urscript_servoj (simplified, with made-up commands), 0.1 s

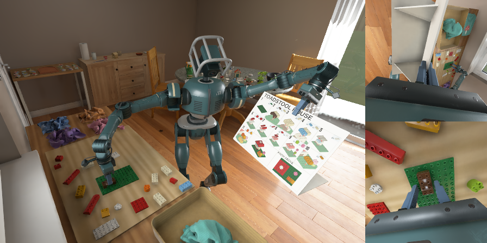R joints 79 70 -85 60 -90 84 -127, 463 -585 52, 0 0 -100, -89 -45 0, 41. L joints 132 38 -112 49 139 -100 34, 542 279 430, 13 -48 -87, 24 -83 50, 3. Torso joints 298. Base. Camera 1244 -352 828, -85 15 -50, 15 99 3
right: servoj([1.3840, 1.2231, -1.4783, 1.0469, -1.5790, 1.4656, -2.2136])
right: rq_move(160)
left: servoj([2.3003, 0.6647, -1.9499, 0.8605, 2.4182, -1.7454, 0.5905])
left: rq_move(248)
set_torso([0.298])
set_base([0.000, 0.000, 0.0000])

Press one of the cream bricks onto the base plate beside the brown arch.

right: servoj([1.4309, 1.2512, -1.4598, 1.1826, -1.5984, 1.5317, -2.0442])
right: rq_move(86)
left: servoj([2.3006, 0.6674, -1.9483, 0.8617, 2.4207, -1.7441, 0.5908])
left: rq_move(255)
